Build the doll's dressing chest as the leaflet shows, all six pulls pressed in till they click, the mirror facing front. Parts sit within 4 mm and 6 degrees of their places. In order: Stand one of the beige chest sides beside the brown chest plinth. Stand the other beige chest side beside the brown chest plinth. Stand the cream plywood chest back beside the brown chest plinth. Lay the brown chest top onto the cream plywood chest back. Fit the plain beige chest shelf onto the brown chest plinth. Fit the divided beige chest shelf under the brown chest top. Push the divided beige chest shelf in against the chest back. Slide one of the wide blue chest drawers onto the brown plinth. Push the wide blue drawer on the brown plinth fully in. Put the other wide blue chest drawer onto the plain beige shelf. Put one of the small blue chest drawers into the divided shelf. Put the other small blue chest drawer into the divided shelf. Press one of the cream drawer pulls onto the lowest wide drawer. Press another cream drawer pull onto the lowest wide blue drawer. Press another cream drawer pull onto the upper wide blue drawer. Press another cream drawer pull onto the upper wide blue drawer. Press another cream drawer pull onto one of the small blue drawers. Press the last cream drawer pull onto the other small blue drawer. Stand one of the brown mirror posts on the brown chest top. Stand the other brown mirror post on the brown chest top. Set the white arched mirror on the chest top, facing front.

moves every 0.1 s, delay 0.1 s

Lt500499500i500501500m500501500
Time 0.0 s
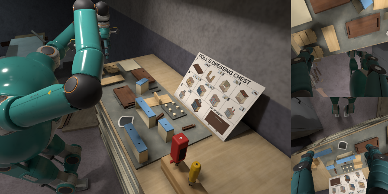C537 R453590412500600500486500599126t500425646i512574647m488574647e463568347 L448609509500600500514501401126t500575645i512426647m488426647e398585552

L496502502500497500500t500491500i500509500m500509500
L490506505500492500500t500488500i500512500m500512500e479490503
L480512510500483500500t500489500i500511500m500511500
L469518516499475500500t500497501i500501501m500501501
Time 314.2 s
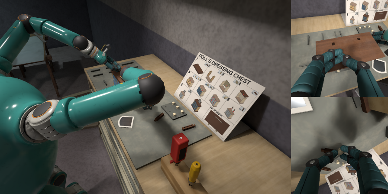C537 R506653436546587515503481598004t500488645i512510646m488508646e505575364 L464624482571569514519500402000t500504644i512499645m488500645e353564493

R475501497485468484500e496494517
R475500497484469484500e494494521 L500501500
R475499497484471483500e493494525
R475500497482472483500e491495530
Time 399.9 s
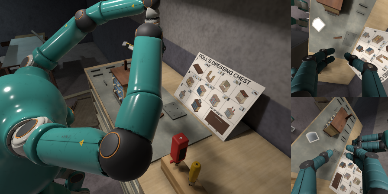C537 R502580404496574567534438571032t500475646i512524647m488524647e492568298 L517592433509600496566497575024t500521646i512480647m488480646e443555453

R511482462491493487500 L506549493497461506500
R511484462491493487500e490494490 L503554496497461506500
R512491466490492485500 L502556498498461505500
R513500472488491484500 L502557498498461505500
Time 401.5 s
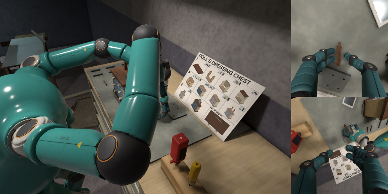C537 R516593387523591535477470593032t500475646i512524647m488524647e493568298 L520661428493600494426499567024t500521646i512480647m488480646e455581452

hold
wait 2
L500505500
L499510500
L499513500
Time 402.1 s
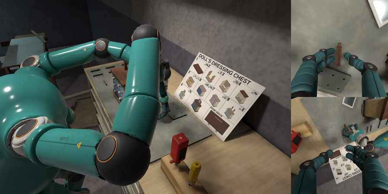C537 R516593387523591535477470593032t500475646i512524647m488524647e493568298 L520663428493600494426499567024t500521646i512480647m488480646e455582452

L500512500
L500508499
hold
hold
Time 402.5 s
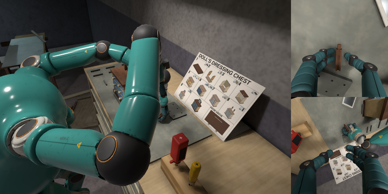C537 R516593387523591535477470593032t500475646i512524647m488524647e493568298 L520666428494600494426500567023t500521646i512480647m488481646e455584452

Lt500495500i500505500m500503501
Lt500494500m500504501
Li500505500
L499499500t500494500i500506500m500506500
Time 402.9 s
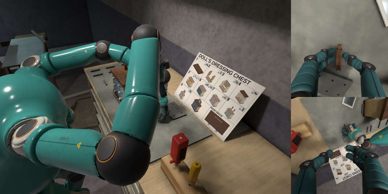C537 R516593387523591535477470593032t500475646i512524647m488524647e493568298 L520666428494600494426500567015t500516646i512485647m488482647e455584452

L499495501t500494500i500506500m500506500
L500487501t500494500i500506500m500507500
L500479500t500495498i500504498m500504498
L500479500t500488494i500509496m500509496
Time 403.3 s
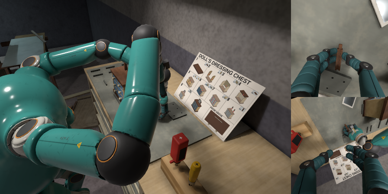C537 R516593388523591535477470593032t500475646i512524647m488524647e493568298 L520661428494600494426500567010t500514647i512487648m488486648e455581453

L500483500t500481490i500514493m500514493
L500491500t500480490i500515493m500515494
L501496500i500517492m500516493
Li500517493
